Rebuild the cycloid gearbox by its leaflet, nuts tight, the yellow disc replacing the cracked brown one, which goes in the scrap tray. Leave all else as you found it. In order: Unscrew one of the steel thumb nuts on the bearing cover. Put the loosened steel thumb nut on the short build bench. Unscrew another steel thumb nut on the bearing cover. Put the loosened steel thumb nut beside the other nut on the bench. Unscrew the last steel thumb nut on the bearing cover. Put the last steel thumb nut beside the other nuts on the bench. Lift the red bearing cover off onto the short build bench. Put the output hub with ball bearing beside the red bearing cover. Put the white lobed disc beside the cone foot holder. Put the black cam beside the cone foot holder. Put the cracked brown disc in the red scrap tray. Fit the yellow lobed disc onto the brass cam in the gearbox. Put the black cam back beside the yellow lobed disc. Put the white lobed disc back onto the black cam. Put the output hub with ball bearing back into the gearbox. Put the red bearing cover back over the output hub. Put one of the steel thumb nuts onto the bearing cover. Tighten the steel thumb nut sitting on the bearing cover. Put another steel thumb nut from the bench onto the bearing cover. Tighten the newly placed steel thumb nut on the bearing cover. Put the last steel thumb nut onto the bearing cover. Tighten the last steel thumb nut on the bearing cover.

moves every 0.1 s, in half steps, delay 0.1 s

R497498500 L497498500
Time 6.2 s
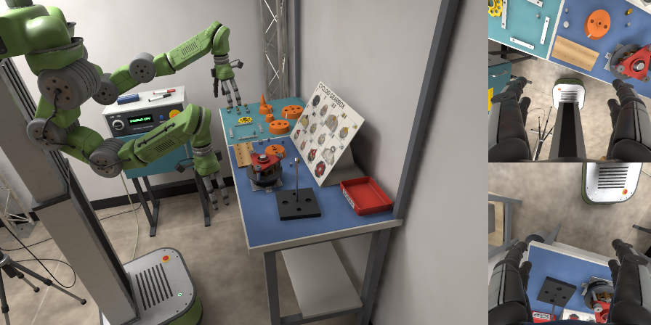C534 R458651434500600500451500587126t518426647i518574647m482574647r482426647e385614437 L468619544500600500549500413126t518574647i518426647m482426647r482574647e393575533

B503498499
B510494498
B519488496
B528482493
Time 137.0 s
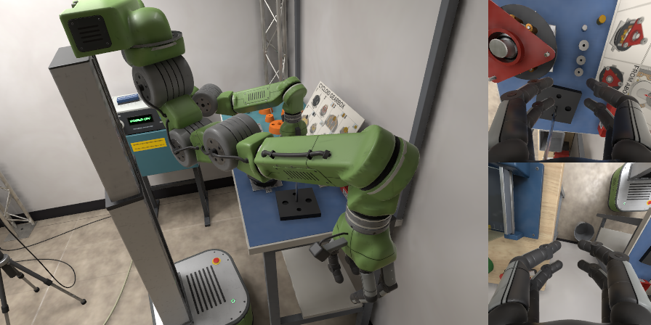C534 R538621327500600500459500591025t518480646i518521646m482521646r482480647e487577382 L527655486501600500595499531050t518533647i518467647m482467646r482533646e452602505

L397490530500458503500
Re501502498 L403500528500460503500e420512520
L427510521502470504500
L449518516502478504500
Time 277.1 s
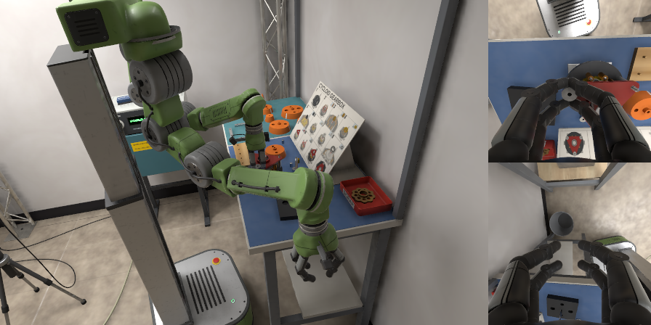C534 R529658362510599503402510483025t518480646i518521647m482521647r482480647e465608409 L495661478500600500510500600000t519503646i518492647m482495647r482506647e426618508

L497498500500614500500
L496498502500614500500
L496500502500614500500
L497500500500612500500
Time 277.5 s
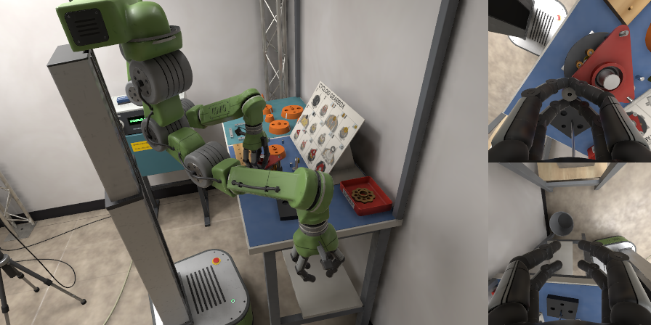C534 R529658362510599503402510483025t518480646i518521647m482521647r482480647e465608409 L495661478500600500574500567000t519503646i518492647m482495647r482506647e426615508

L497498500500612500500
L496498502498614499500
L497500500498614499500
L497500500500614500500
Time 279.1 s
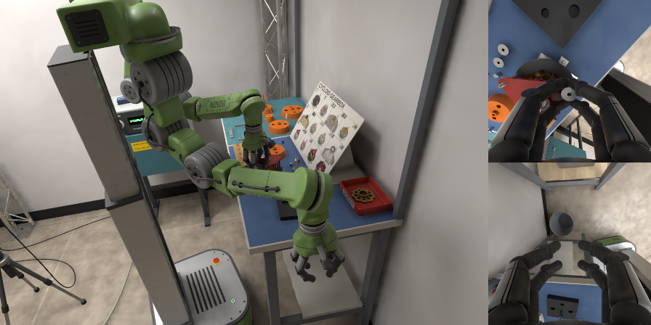C534 R529658362510599503402510483025t518480646i518521647m482521647r482480647e465609409 L495661478500600500427500431000t519503646i518492647m482495647r482506647e424604509

Lt500495498i500510496m500509496r500489495
Li500509496
L497498503498496499500t499499498i500505497m500504497r500494496
L499498502498488499500t499506499i500498499m500496499r500502498
L497498500500450500500t499510500i500494500m500491500r500508499
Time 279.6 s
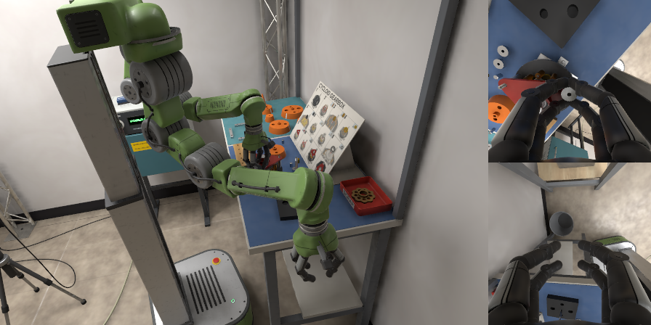C534 R529658362510599503402510483025t518480646i518521647m482521647r482480647e465609409 L495661478500600500427500431000t519504647i518492647m482494647r482506647e424605509

L497498500500410500500t500509501i500493501r500508501
L499498502500390500500t500507501i500493501m500494501r500508501
L497500503500386500500t500503500i500497500r500504500
L496500502500384500500t500501500
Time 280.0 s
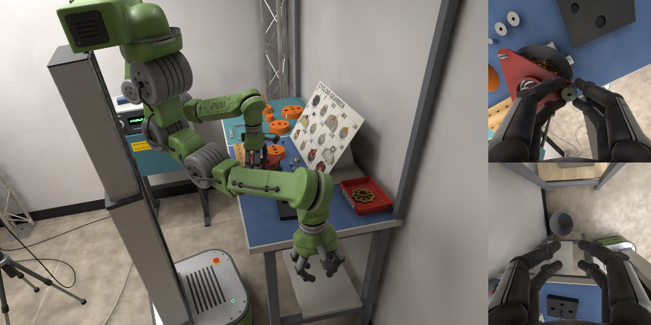C534 R529658362510599503402510483025t518480646i518521647m482521647r482480647e465609409 L495661478500600500484500401014t518515647i518485647m482486647r482514647e425609509

L497498500500384500500
L497498500500384500500
L497500500500386500500
L497500500500386500500
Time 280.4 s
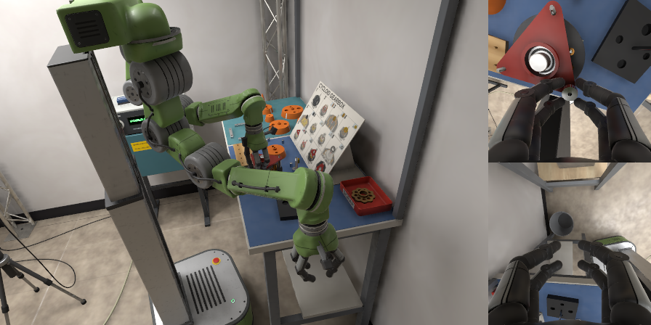C534 R529658362510599503402510483025t518480646i518521647m482521647r482480647e465609409 L495661478500600500556500417014t518515647i518485646m482485647r482515646e425612508

L497500500500384500500
L499498502500384500500
L497498500502386501500
L499498502502386501500
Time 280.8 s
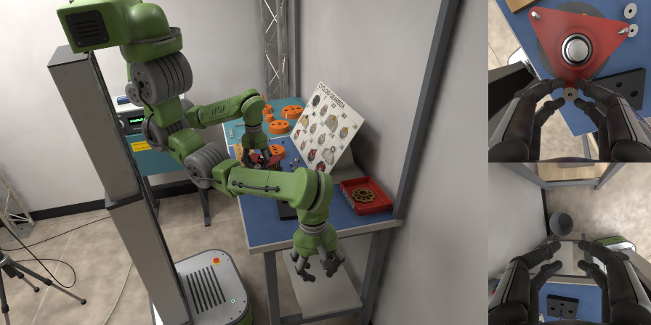C534 R529658362510599503402510483025t518480646i518521647m482521647r482480647e465609409 L495661478500600500600500498014t518515647i518485646m482485647r482515646e426617508

L497500500500386500500
L497500500500384500500
L497498500500386500500
L499498502500386500500
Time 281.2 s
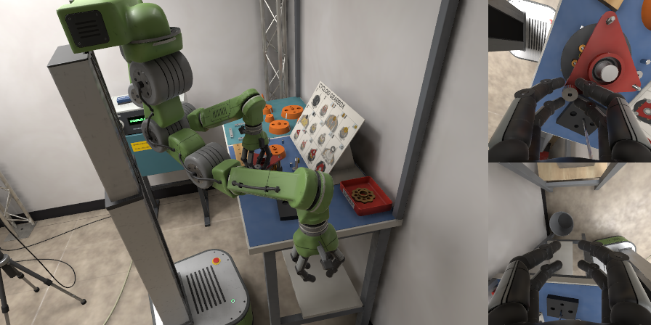C534 R529658362510599503402510483025t518480646i518521647m482521647r482480647e465609409 L495661478500600500568500573014t518515647i518485646m482485647r482515646e427621507

L499500502500384500500e502506501
L497500503500384500500
L496500502500386500500e501502498
L497498500500386500500e501500498
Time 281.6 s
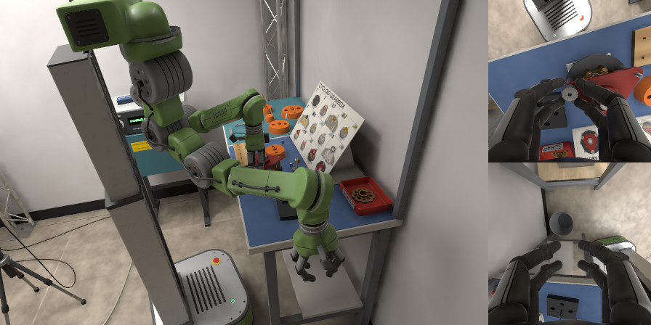C534 R529658362510599503402510483025t518480646i518521647m482521647r482480647e465609409 L495661478500600500501500600014t518515647i518485646m482485647r482515646e427622507

L497498500500384500500e500498500
L497500500500384500500e501500498
L497500500500386500500e500500500
L499498502500386500500e501500498
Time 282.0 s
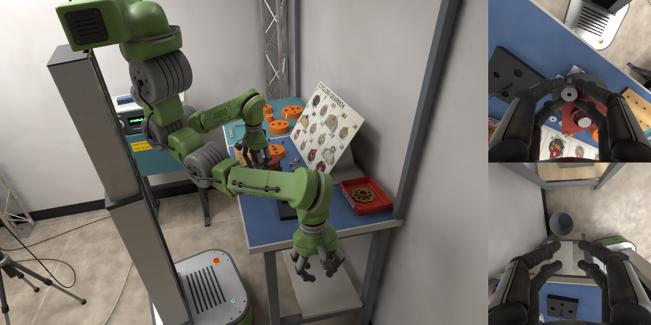C534 R529658362510599503402510483025t518480646i518521647m482521647r482480647e465609409 L495661478500600500419500558014t518515647i518485646m482485647r482515646e427622507

L499498502498386499500e500500500
L497498500501384498500
L496498502500392500500
L497498500500432500500
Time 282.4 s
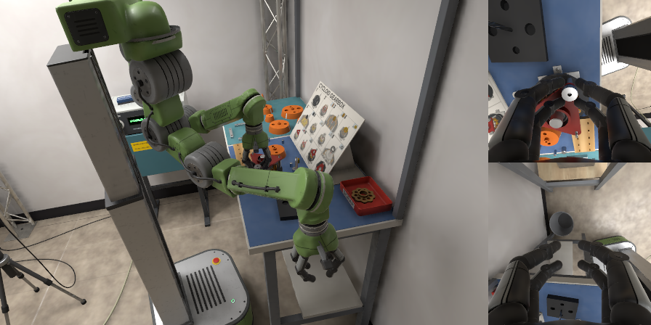C534 R529658362510599503402510483025t518480646i518521647m482521647r482480647e465609409 L495661478500600500401500488014t518515647i518485646m482485647r482515646e428622507

hold
hold
hold
L497500503t500495500i500505500m500505500r500496500
L497500503498504499500
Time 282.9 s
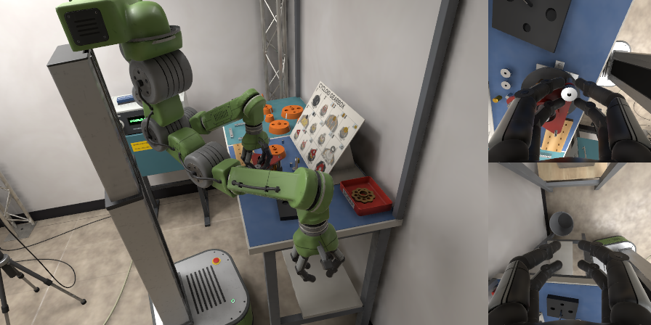C534 R529658362510599503402510483025t518480646i518521647m482521647r482480647e465609409 L495661478500600500409500459014t518515647i518485646m482485647r482515646e428624507

L499500502498506499500t500495500m500506500r500496500
L497498500501506498500t500495500i500505500m500506500r500496500
L497498500501506498500t500495500i500505500m500506500r500496500
L497498500500506500500t500495500i500505500r500496500
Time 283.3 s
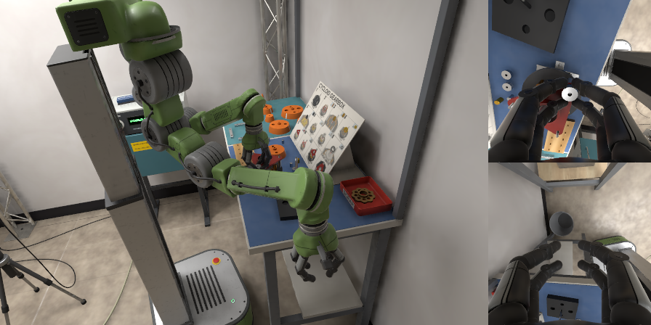C534 R529658362510599503402510483025t518480646i518521647m482521647r482480647e465609409 L495661478500600500407500462003t518509647i518490646m482491647r482511646e428624507

L496500502500506500500i500501500r500496501
L496500502500512500500r500495500
L497500500500548500500t500496498i500506498m500506497r500496498
L499500502500590500500t500493497i500512496m500511495r500492496
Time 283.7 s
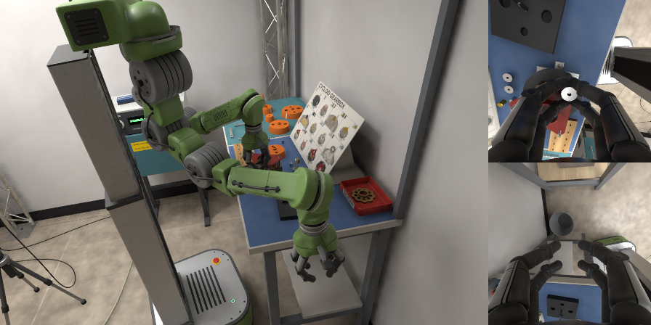C534 R529658362510599503402510483025t518480646i518521647m482521647r482480647e465609409 L495661478500600500405500468000t518506647i518491647m482494648r482508647e428624507

L499498502500610500500t500491495i500516493m500514493r500488493
L499498502500614500500t500490496i500516493m500515493r500487494
L496498502500614500500t500490495m500514493r500487494
L496498502500614500500
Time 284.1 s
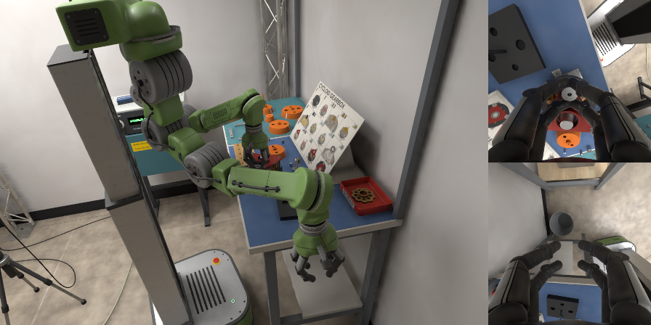C534 R529658362510599503402510483025t518480646i518521647m482521647r482480647e465609409 L495661478500600500413500549000t519504647i518493647m482498646r482505646e427620508

L496500502500614500500i500515493m500511494r500489495
L497498500500614500500m500511494
L497498500500614500500
L497498500500614500500
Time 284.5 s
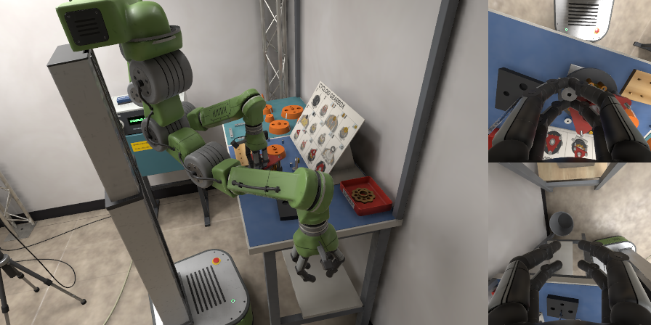C534 R529658362510599503402510483025t518480646i518521647m482521647r482480647e465609409 L495661478500600500478500598000t519504646i518493647m482498645r482506646e426617508

L496498502500614500500
L496498502500614500500
L496500502500614500500
L496500502500614500500
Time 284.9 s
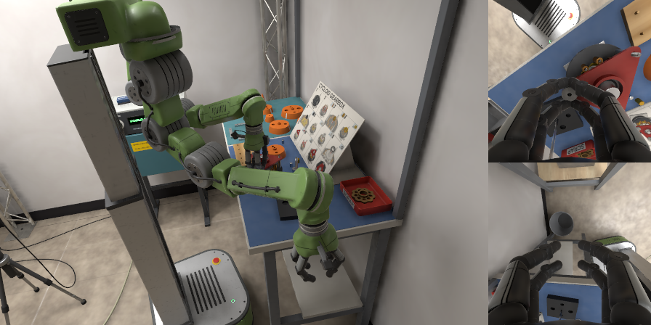C534 R529658362510600503402510483025t518480646i518521647m482521647r482480647e465609409 L495661478500600500549500587000t519504646i518493647m482498645r482506646e426614508

L496498502500614500500
L496498502500614500500
L497498503498614499500r500488494
L499500502498614499500m500511495
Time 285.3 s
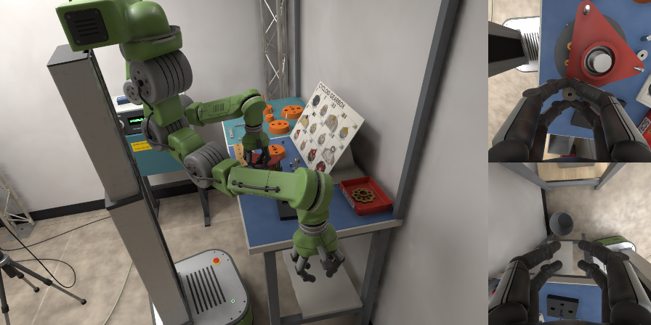C534 R529658362510599503402510483025t518480646i518521647m482521647r482480647e465609409 L495661478499600500599500511000t519504646i518493647m482499645r482507646e425610508

L499498502500614500500
L496498502500614500500
L497500500500614500500
L499500502498614499500
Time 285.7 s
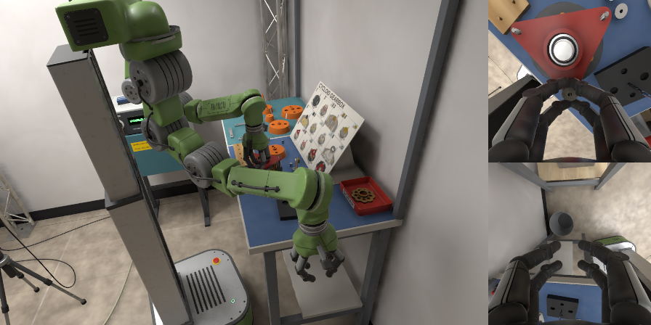C534 R529658362510599503402510483025t518480646i518521647m482521647r482480647e465609409 L495661478499600500581501442000t519504646i518493647m482498646r482507646e425607509

L496498502498614499500
L496498502500614500500e499496502
L497500500500614500500
L497500500500614500500
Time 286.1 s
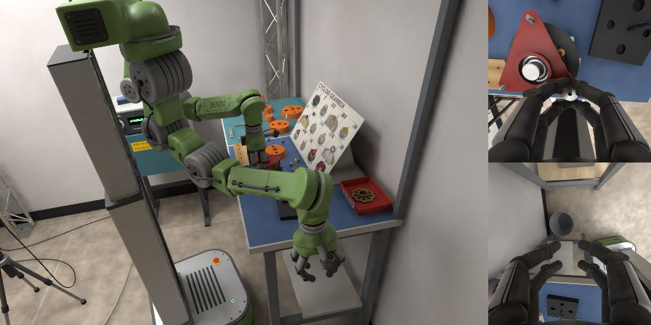C534 R529658362510599503402510483025t518480646i518521647m482521647r482480647e465609409 L495661478500600500501500400000t519504646i518493647m482499646r482507646e424605509

L497498500498614499500
L497498500498608499500
L497500500500568500500
L497500500
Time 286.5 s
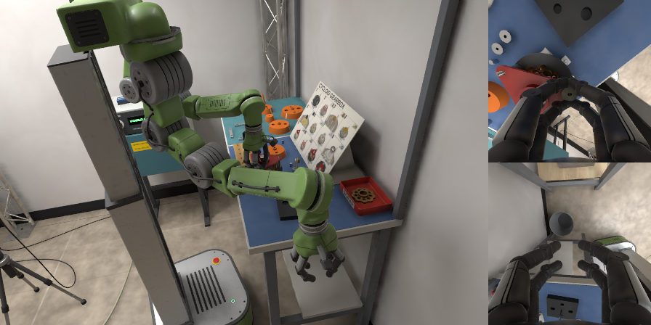C534 R529658362510599503402510483025t518480646i518521647m482521647r482480647e465609409 L495661478500600500435500424000t519504646i518493647m482498646r482506646e424602509

hold
Lt499492496i500513494m500509495r500490496
Lt499494497i500511495m500507496r500493497
L497498500500498500500t499498498i500507496m500502498r500496498
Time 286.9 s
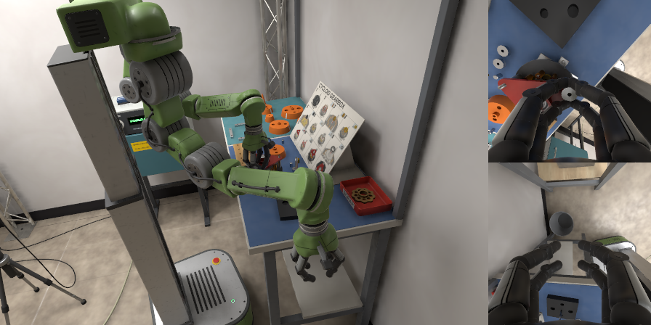C534 R529658362510599503402510483025t518480646i518521647m482521647r482480647e465609409 L495661478500600500427500432000t519504646i518493647m482498645r482506646e424602509

L497498500500488500500t500505500i500499498m500494500r500504500
L497498500500450500500t500510500i500493499m500488501r500509501
L497498500500410500500i500492501m500487502r500510502
L497498503501390498500t500507500i500492501m500488501r500507501
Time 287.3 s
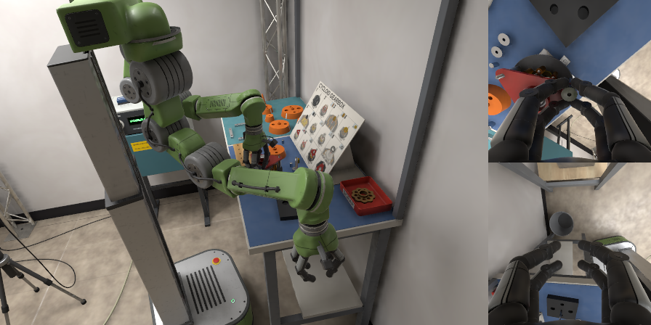C534 R529658362510599503402510483025t518480646i518521647m482521647r482480647e465609409 L495661478500600500446500416005t519511646i518490646m482491646r482511646e424602509

L497500503501384498500i500496500m500494500
L497500500498384499500t500501500i500499500m500499500r500501500
L499498502500384500500
L499498502500384500500
